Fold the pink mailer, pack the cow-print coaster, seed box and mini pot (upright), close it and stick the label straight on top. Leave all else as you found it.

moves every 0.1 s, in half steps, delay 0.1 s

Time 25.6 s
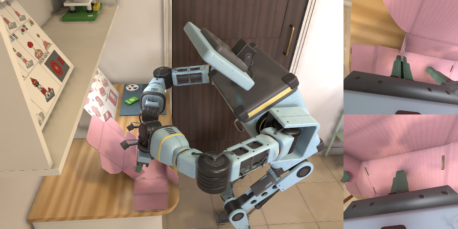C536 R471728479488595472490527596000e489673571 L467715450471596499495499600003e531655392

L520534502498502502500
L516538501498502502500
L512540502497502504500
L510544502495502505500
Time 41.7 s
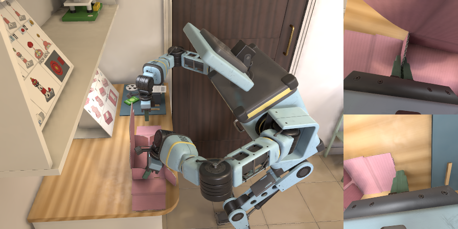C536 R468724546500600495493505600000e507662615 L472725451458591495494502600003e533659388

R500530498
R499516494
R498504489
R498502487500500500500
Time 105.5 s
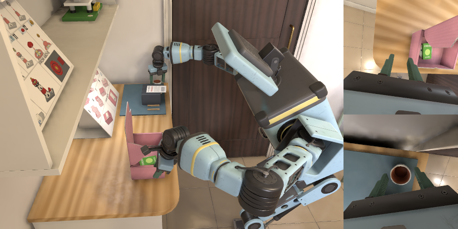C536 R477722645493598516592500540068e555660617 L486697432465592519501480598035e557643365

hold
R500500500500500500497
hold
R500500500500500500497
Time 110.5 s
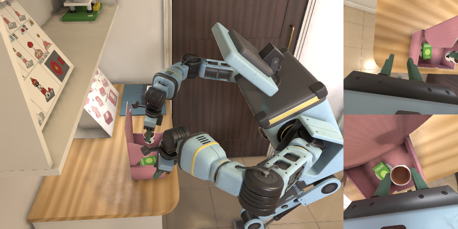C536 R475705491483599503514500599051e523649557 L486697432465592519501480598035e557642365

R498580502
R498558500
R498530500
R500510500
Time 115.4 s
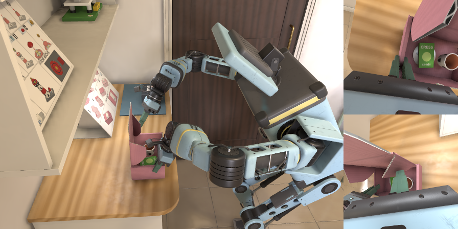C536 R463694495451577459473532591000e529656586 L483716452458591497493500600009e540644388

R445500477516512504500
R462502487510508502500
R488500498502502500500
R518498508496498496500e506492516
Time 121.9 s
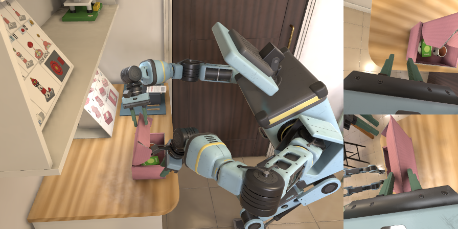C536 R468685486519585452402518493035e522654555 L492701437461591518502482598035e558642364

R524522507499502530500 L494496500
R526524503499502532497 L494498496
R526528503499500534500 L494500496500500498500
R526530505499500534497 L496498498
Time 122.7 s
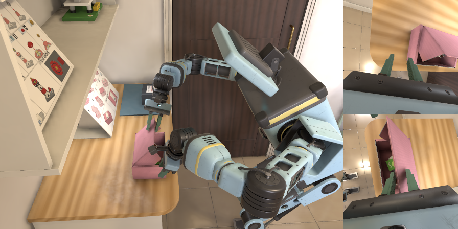C536 R479694487474581448406466495026e528658583 L490700435463591519503480598035e558643364

R514534502499500530500 L494498498
R512530502 L494498498
R510524502500500490500 L494498496
R508518502503500470509 L494498496
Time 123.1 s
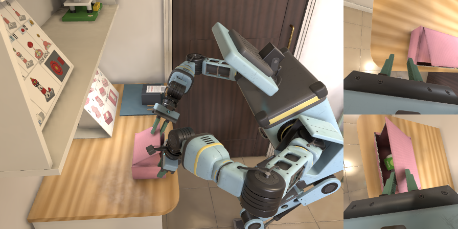C536 R483700487457574447415447495025e531662589 L489699435464591519503480598035e558643364

R506514500503500464500 L496498496500500498500
R508518500503500462517e490496480 L496498496
R510516500503500464500 L494498498
R512512500503500464509 L494498498
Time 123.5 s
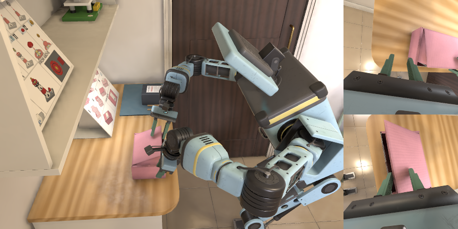C536 R485703487476582448405469495044e530661586 L488698434465591519502480598035e558642364

R514512500503500464500 L496498498
R514514500503500466509 L496496498
R516520500503500468500 L496496496500500498500
R512524500503500474512 L494498496
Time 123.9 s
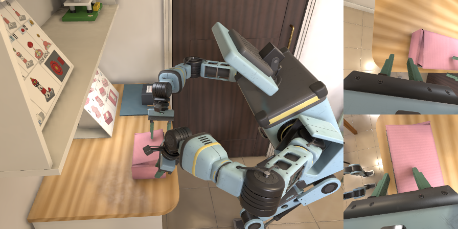C536 R488705487495586449401491494060e528663581 L487698433465592519502480598035e558642365

R506522500500500482500 L494498498
R500514502500500492500 L496498498
R500508500
hold
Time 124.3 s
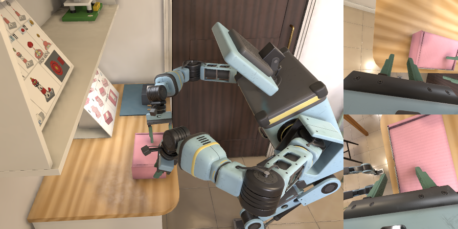C536 R490709487510586450401508494074e527666579 L486697432466592519502480598035e557642365

hold
R504460508500500498472e500472506
R507420524502500502500
R513420564504498518500
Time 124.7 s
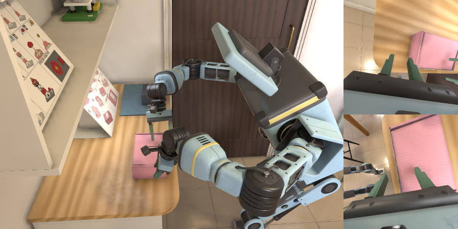C536 R490703489510586450401508494063e527664579 L486698432466592519502480598035e557642365

R522452603505496530500
R525468623507496534500e569480616
R527474625507494536500e581482612 L500500502
R527474625507494536500e592488604
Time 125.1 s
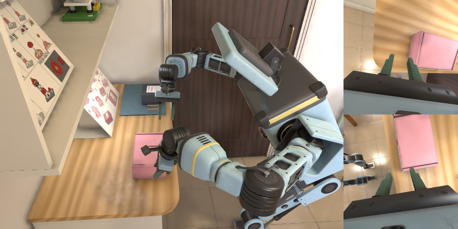C536 R495693511491589454401486492047e537657598 L486697432465592519502480598035e558642365

R525476625507494534500
R521478627507494534500
R517482628507496534500
R511482628507496534500
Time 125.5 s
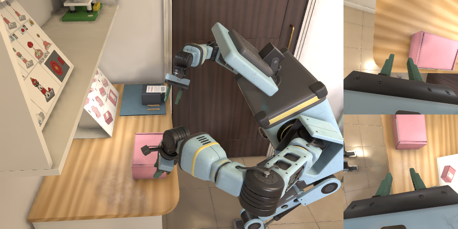C536 R500688539469585458409460486047e559656620 L486697432465592519502480598035e557642365

R507484628507494532500
R501490632507496532500
R495494630505496532500
R489496630505496530500
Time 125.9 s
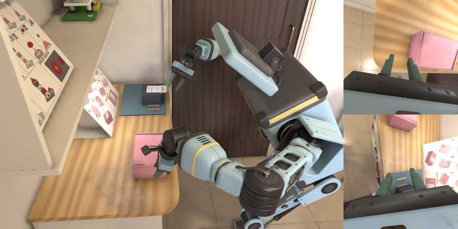C536 R501685565451578461421442481047e587658632 L486697432465592519502480598035e557642365

R487496632507496530500e588504508
R487498632507496532500e574508502
R489504626505496532500e560508497
R492532596505496524500e542510499
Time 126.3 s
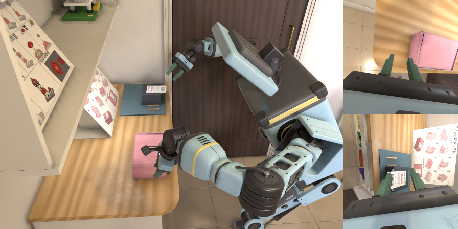C536 R499684597434565462440424475047e608659634 L486697432465592519502480598035e557642365

R495564562504498514500
R495578528
R500580508502500502500
R500550500
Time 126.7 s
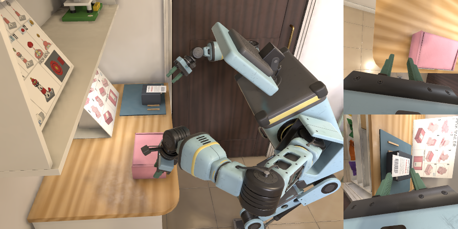C536 R498698609428559462448419473047e614661633 L486697432465592519502480598035e557642365

hold
hold
R500500498
R498502498
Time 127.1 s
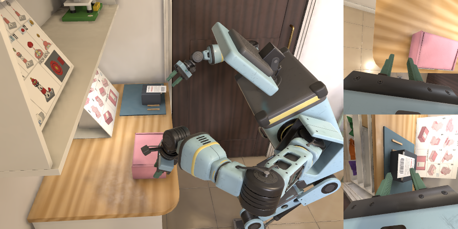C536 R498702609428559463448419473047e614661633 L486697432465592519502480598035e557642365

R490508496
R480514492
R476518489500498500500
R474520491
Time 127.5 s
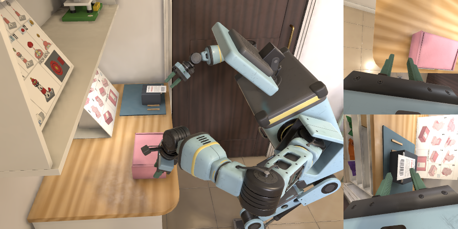C536 R495704608428559462448419473047e611661634 L486697432465592519502480598035e557642365

R474520491500498500500
R478516491500498500460
hold
R500498500
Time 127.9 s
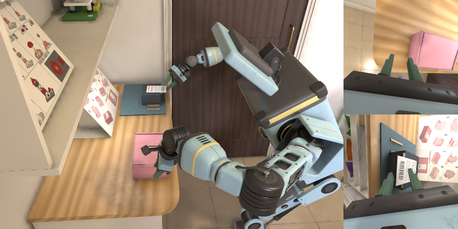C536 R490708606429559461449419472031e605661634 L486697432465592519502480598035e557642365

R502496502500500500476
hold
hold
hold
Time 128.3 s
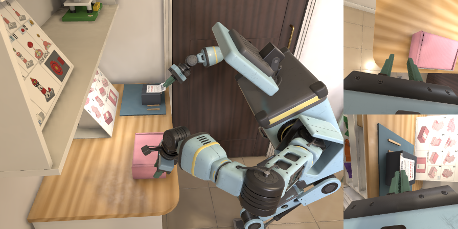C536 R490706606428557461450418474003e605661634 L486697432465592519502480598035e557642365

hold
R504498500
R504482500
R506468500
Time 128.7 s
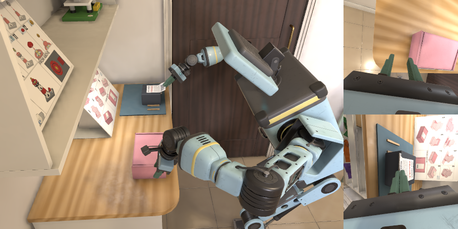C536 R490705606428557461450418474000e605661634 L486697432466592519502480598035e557642365

R502452502
R500442500
R498442498
R500464500
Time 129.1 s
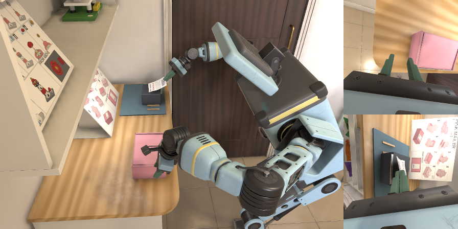C536 R490696606429558461449419472000e606660634 L486697432465592519502480598035e557642365

R500488500
hold
hold
R495496448498502502500
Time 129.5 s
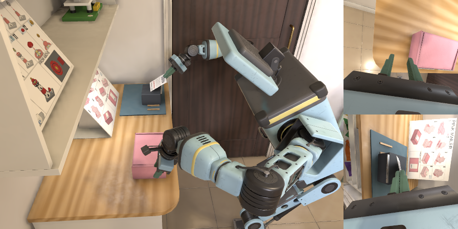C536 R490691606429559461448419472000e606660634 L486697432465592519502480598035e557642365

R488490396498502506500
R487488376498502508500
R487488380496504508500
R489488382494504508500 L502500500
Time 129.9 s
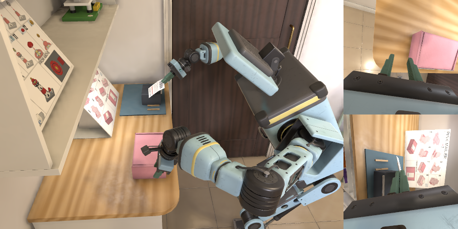C536 R488689584426555462452416474000e601659634 L486697432465592519502480598035e557642365

R489488380494504510500
R489492380496504510500
R489494380496504508500e412504482 L500500500
R493498380494502510500e407502472
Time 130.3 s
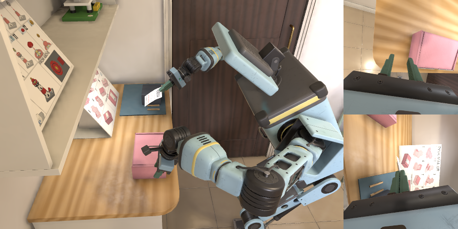C536 R485687558421548462457412478000e587661632 L487697432465592519502480598035e558642365

R497504382494502512500
R501512382494500514500 L502500502500502500500
R503516380492500516500
R505520380492500516500
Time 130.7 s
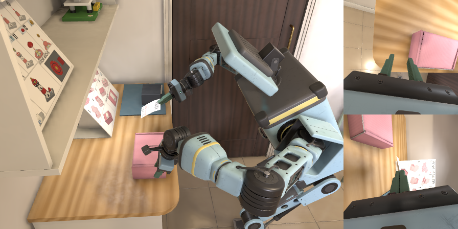C536 R485689531417539460465408483000e566663624 L487697433466592519503480598035e558642365

R507522382494500516500
R507522384494498516500e416554412
R507524384492498516500e426554404 L502500500
R509524382492500516500e434560394
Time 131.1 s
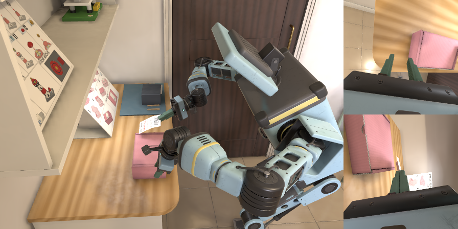C536 R486693508414528458475404487000e546675607 L487697433466592520503480598035e558642365

R509524390494500514500e448556397
R506514432e473536437
Re494514480
R500500500500500502500
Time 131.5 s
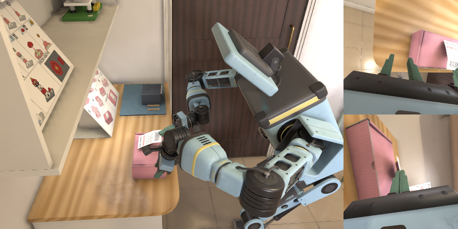C536 R487697486412518457484402492000e535686587 L487697432466592520503480598035e558642365

R500500502
R500500500500498500500
hold
hold
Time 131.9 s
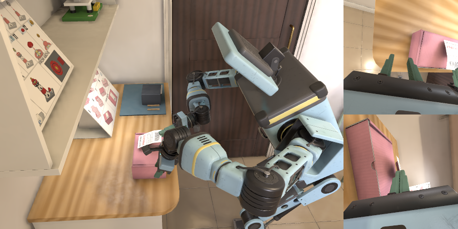C536 R488697486412517456484402492000e535686587 L487697433466592520503480598035e558642365

R500506502496498498500 L483500538496500500495
R500512502492498496500 L466502575490498500500e440480571
R498516504490498494500 L460504593488496500500e432478590
R500516502490496496500 L460502591490496500500e440484593
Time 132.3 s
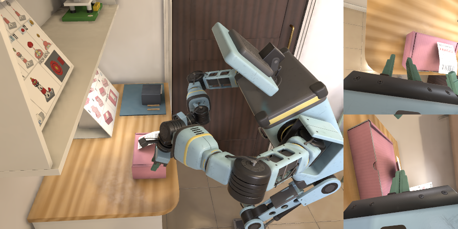C536 R488699486413518455482402496000e536687588 L482698443466593515502485599030e551640372

R502514500 L462504587490496500500e446490597
R500514500 L462504587490496500500e452494603
R500514500 L462502589490496500500
R500516500 L462502589490496500500
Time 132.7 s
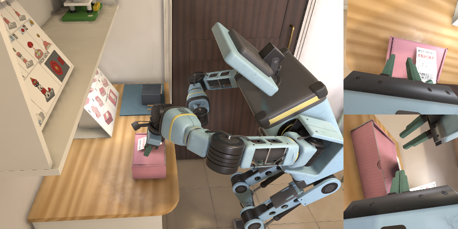C536 R487702487414517453481402499000e537690589 L474699463466594507499492600030e538638394

R500514500 L462504589490496502500
R500514500 L464512581490498502500
R500514500 L477530555
R500514500 L489548528
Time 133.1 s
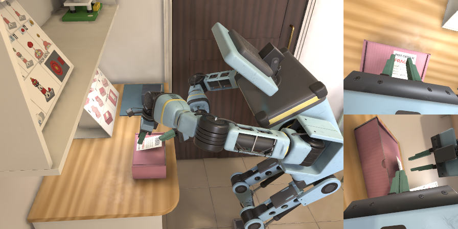C536 R487705487414517453481402499000e538692589 L466701482466594499497500600030e532640419

R500508498e498496500 L494546506
L498536500
L500518500500500500500
L502506500
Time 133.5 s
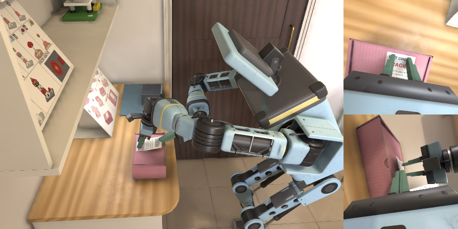C536 R487707486414517453481402499000e538692589 L465709484466594499497500600030e531646424

hold
hold
R500496500500500500512
R502490500
R514492500
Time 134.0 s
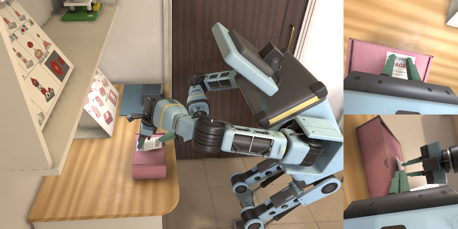C536 R487707486414517453481402499001e538692589 L465709484466594499496500600030e531646424

R528496501
R536498509
R530496521
R515488550
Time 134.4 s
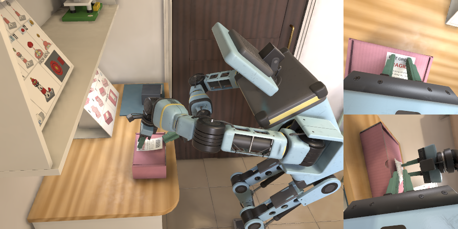C536 R492705487414517452481402499012e539692590 L465709484466594499497500600030e531646424

R502478578e538462577
R496476590
R496476592
R496476592
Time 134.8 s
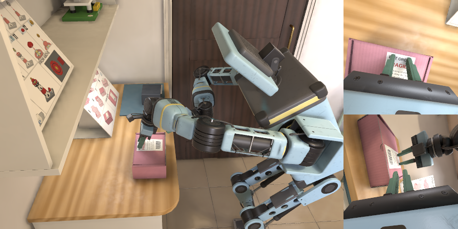C536 R494701502414517453481402499012e547686605 L465709484466594499497500600030e531646424

R496478586
R497486552
R498496516
hold
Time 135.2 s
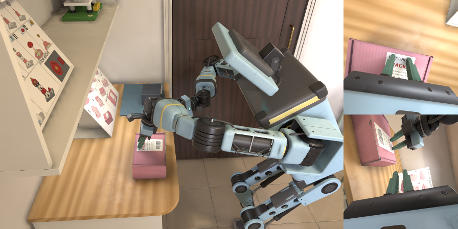C536 R494697519414517452481402499012e561678619 L465709484466594499497500600030e531646424

hold
hold
hold
L510490498
L526476499
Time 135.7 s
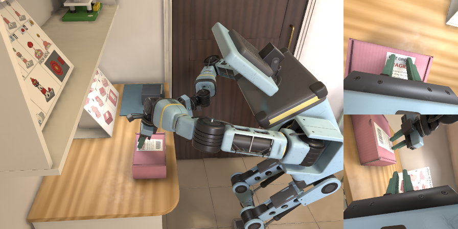C536 R494697519414517453481402499012e561678619 L465709484466594499497500600030e531646424

L544478501
L552494503
L536510503
L512516500
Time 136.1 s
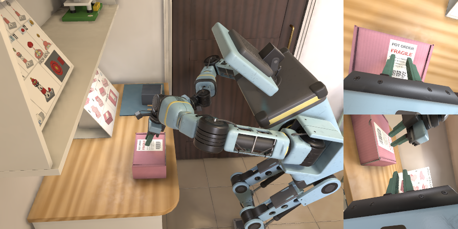C536 R494697519414517453481402499012e561678619 L475706484466594499497500600030e532642419

L502520500
L500520500e500500504
L500512500e500498504
L502504500
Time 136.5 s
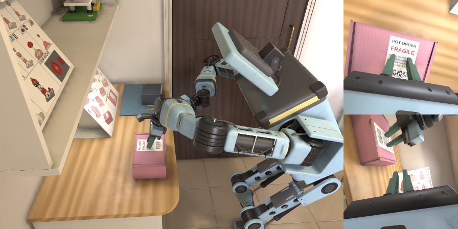C536 R494697519414517453481402499012e561678619 L475710484466594499497500600030e532642419

L512490500
L526478501
L542478501
L554494501
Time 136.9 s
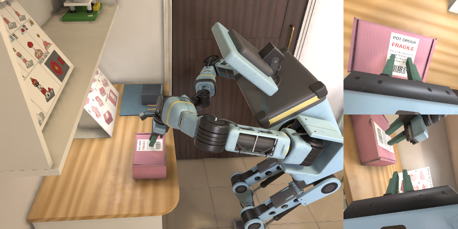C536 R493697519414517453481402499012e561678619 L478707484466594499497500600030e532640418

L536508501
L512518500
L500522500
L500518502
